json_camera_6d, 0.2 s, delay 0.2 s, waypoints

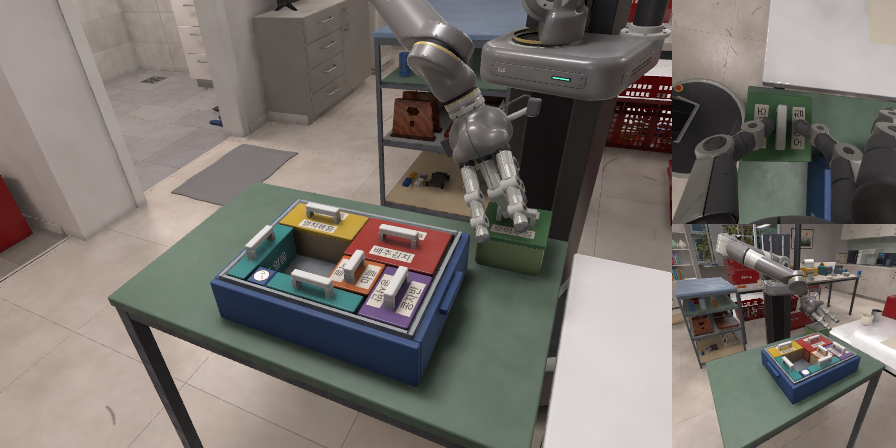R 306 -36 787, 51 84 19, -44 45 -78, 27, tips 0 -26 176, 30 122 160, 0 24 178, -30 122 160. Camera 1287, -9 -82 -56
{"arm": {"position": [0.306, -0.036, 0.787], "rotation": [0.738, -0.308, -0.600, -0.444, 0.447, -0.776], "gripper": 0.027, "thumb": [0.000, -0.026, 0.176], "index": [0.030, 0.122, 0.160], "middle": [0.000, 0.024, 0.178], "ring": [-0.030, 0.122, 0.160]}}

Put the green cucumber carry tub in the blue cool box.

{"arm": {"position": [0.307, -0.030, 0.791], "rotation": [0.739, -0.306, -0.600, -0.446, 0.445, -0.777], "gripper": 0.008, "thumb": [0.000, -0.015, 0.176], "index": [0.030, 0.125, 0.157], "middle": [0.000, 0.013, 0.178], "ring": [-0.030, 0.125, 0.157]}}
